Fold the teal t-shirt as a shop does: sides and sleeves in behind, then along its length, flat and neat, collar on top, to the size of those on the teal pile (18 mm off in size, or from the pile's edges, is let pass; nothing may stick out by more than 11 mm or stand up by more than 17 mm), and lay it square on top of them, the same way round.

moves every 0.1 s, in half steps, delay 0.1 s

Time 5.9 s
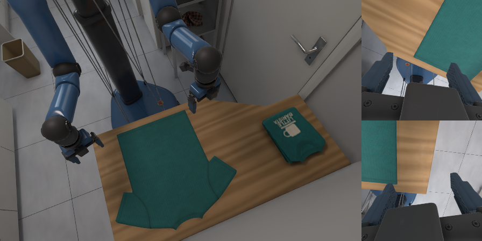C565 R404703314500600500422500437094e382668387 L515678353500600500422500437094e485643423

hold
B501502496
B503508487
B507515473
B511522460
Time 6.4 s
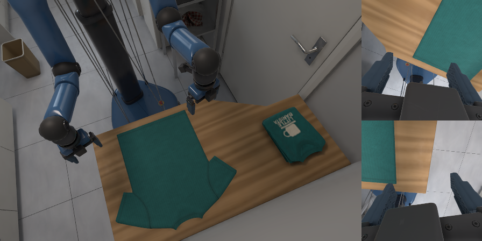C565 R400703315500600500420500440094e383668389 L513677350500600500420500440094e486643421

B514528449
B517534441
B519537434
B521539429
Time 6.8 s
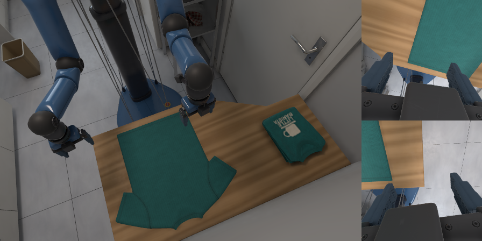C565 R390703321500600500410500456094e385668397 L507678335500600500410500455094e492643409

B521540426
B521540427
B520537430
R500500500 B518534436
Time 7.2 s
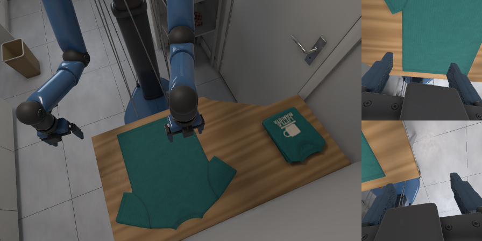C565 R378703330500600500403500477094e389668406 L495678318500600500403500477094e497643394

B516531443
B513526453
B509519464
B505512477
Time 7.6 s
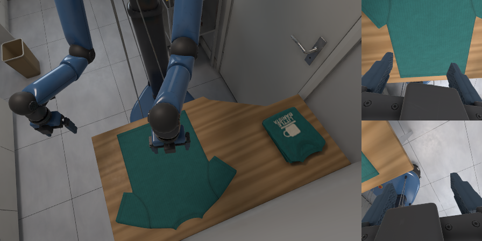C565 R371703337500600500400500490094e393668410 L486678308500600500400500490094e498643385

B502505490
hold
hold
hold
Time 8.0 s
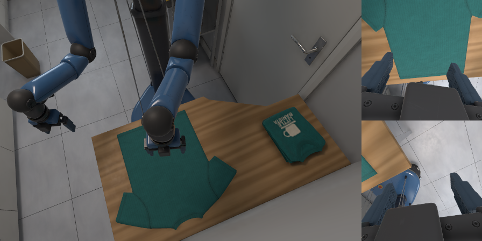C565 R369703339500600500400500493094e394668411 L483678307500600500400500493094e498643382

hold
hold
hold
B500504494
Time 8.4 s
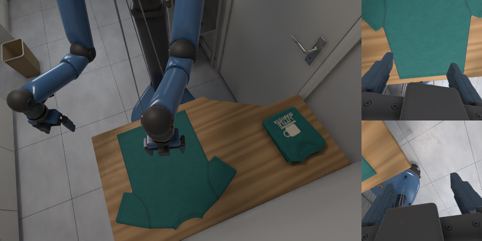C565 R369703339500600500400500493094e394668411 L483678307500600500400500493094e498643382

B499511482
B499520468
B499528456
B499535446
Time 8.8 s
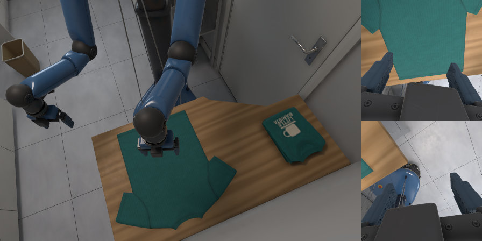C565 R366703346500600500400500500094e395668415 L477678306500600500400500500094e498643380

B500541438
B500545432
B500546428
B501547426
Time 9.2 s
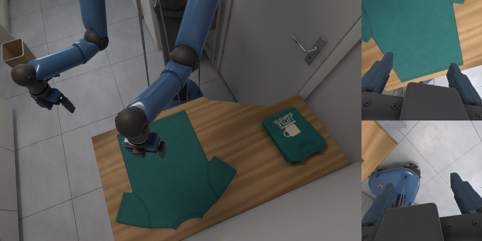C565 R364703370500600500403500523094e408668432 L463678306500600500403500522094e499643373

B501546428
B500543433
B500538440
B500532448
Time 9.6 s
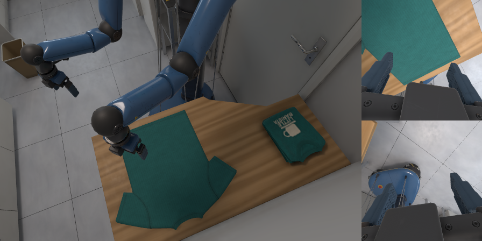C565 R365703391500600500409500542094e421668443 L449678308500600500409500542094e498643366

B500525459
B499518472
B499509485
hold
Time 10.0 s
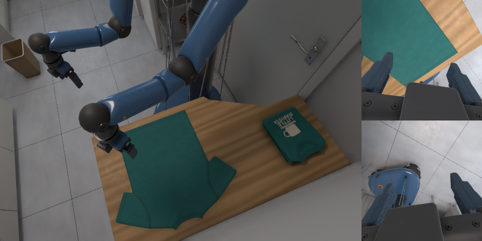C565 R367703400500600500414500550094e427668446 L443678310500600500414500550094e497643364

hold
hold
hold
hold
